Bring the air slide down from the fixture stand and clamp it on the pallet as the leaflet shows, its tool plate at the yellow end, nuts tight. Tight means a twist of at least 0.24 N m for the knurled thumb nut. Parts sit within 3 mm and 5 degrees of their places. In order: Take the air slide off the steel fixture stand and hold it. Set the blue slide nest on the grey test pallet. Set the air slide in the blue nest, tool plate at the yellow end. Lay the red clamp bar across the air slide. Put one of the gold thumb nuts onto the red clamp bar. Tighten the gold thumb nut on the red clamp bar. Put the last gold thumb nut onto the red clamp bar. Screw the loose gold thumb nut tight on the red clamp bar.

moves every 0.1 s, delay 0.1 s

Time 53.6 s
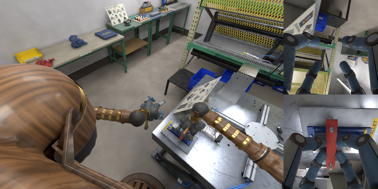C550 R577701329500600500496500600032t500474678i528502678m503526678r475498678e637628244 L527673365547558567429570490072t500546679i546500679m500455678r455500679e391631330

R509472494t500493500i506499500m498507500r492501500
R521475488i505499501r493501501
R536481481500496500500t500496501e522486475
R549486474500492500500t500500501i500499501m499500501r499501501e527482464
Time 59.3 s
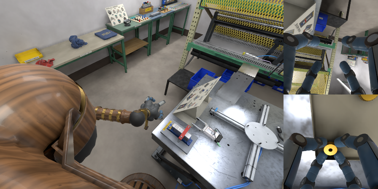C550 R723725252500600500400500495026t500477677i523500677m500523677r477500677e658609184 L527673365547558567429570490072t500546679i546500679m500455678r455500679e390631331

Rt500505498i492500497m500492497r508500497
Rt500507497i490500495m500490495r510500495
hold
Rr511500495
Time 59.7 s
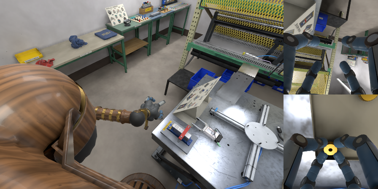C550 R723725252500600500400500495026t500477678i522500677m500522677r477500678e658609184 L527673365547558567429570490072t500546679i546500679m500455678r455500679e390631331

Ri490499495m501489495
Rr511501494
R499497500t500508496i489499494m501488494r512501494
R499485499
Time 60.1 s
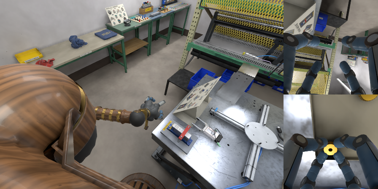C550 R723725252500600500400500495025t500477678i522500677m500522677r477500677e658608184 L527673365547558567429570490072t500546679i546500679m500455678r455500679e390631331

R497470500i488500494m500488494
R490456505500498500500t500509495i487500493m500487493r513500493e507475486
R480450512500494500500t500510495i486500493m500486493r514500493e507471485
R468453519500489500500m500486492r515500492e506474488
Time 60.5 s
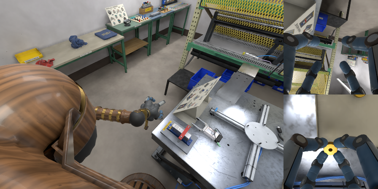C550 R719708254501600500400501491025t500477678i522500677m500522677r477500677e660599177 L527673365547558567429570490072t500546679i546500679m500455678r455500679e390631331

R457461526500486501500e505480495
R450470530500483502500r515501492e505483502
R447476533500482501500e505486507
R445481533500481501500e505491513
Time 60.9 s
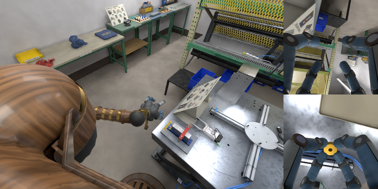C550 R700694267501600500405501468025t500477678i522500677m500522677r477500677e662590175 L527673365547558567429570490072t500546679i546500679m500455678r455500679e390631331

R444484534500481501500e505493518
R444487534500481501500e505495523
R444490534500481501500e505496528
R444492534500481501500
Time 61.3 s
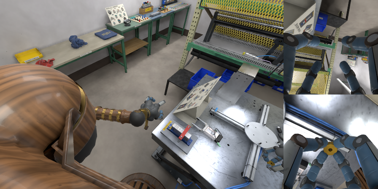C550 R676689282501600500419501442025t500477678i522500677m500522677r477500677e664587183 L527673365547558567429570490072t500546679i546500679m500455678r455500679e390631331

R444493534500481501500
R444494534500482501500
R444495534500482501500e501501541
R444495534500481501500e500499544
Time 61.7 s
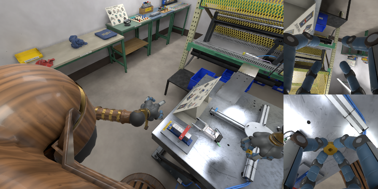C550 R652687297501600500438500422025t500477678i522500677m500522677r477500677e665587197 L527673365547558567429570490072t500546679i546500679m500455678r455500679e390631330

R444496533500481501500e497502547
R444497533500482501500e495502548
R444497534500482500500
R444497534501481500500i486498493m501486493
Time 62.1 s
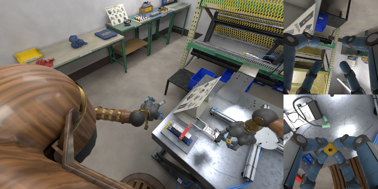C550 R628685312500600499463500407025t500477678i522500677m500522677r477500677e663587218 L527673365547558567429570490072t500546679i546500679m500455678r455500679e390631330

R444497533501481501500
R445498533500483501500e483503552
R446500533500484500500e479503554
R448502532501487500500e477505550
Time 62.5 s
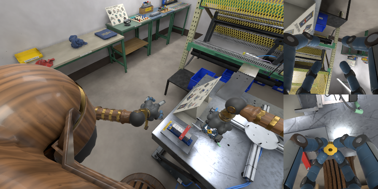C550 R604685327500600499489499401025t500477678i522500677m500522677r477500677e656589241 L527673365547558567429570490072t500546679i546500679m500455678r455500679e390631330

R451504529501491500500e476508544
R460507523501495500500e477510536
R470511516e481511526
R485514508e488511514
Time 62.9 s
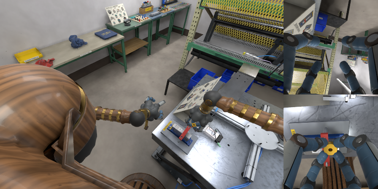C550 R586689338501600499498499400025t500477678i522500677m500522677r477500677e647592257 L527673365547558567429570490072t500546679i546500679m500455678r455500679e391631330

R496515502501500501500e494510504
R500510499
hold
hold
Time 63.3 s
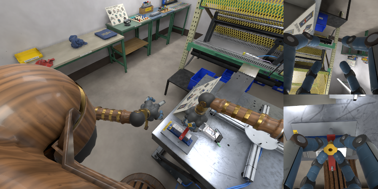C550 R585694339500600500498500400025t500477678i522499677m500522677r477500677e645595258 L527674365547558567429570490072t500546679i546500679m500455678r455500679e390631330

hold
Ri486500493
hold
R502499497
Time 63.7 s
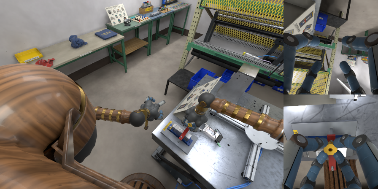C550 R585694339500600500498500400025t500477678i522500677m500522677r477500677e645595258 L527674365547558567429570490072t500546679i546500679m500455678r455500679e390631330

R503499497
hold
hold
hold
R499500499
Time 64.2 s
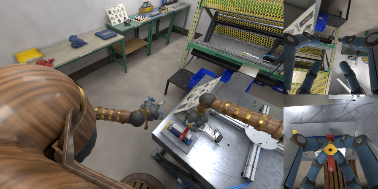C550 R585694338500600500498500400025t500477678i522500677m500522677r477500677e645595258 L527674365547558567429570490072t500546679i546500679m500455678r455500679e390631330

R499501499
R499502498
R499503498
R499504499
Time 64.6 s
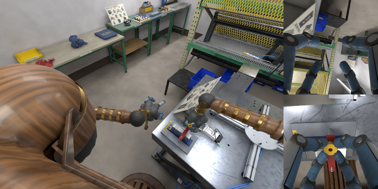C550 R585695338500600500498500400025t500477678i522500677m500522677r477500677e645596258 L527674365547558567429570490072t500546679i546500679m500455678r455500679e390631330

R500504499
R500505498
R500506498
R500506498
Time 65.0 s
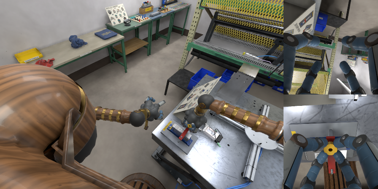C550 R585697339500600500498500400025t500477678i522500677m500522677r478500677e644597258 L527674365547558567429570490072t500546679i546500679m500455678r455500679e390631330

R499505498
R499505498
R499506498
R500499498i485500492r513500493
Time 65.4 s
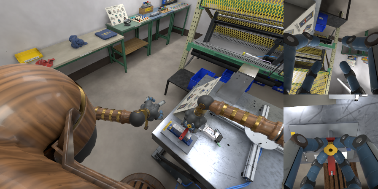C550 R585698339500600500498500400024t500477678i522500677m501522677r478500677e644598258 L527674365547558567429570490072t500546679i546500679m500455678r455500679e391631330

hold
hold
hold
hold
hold
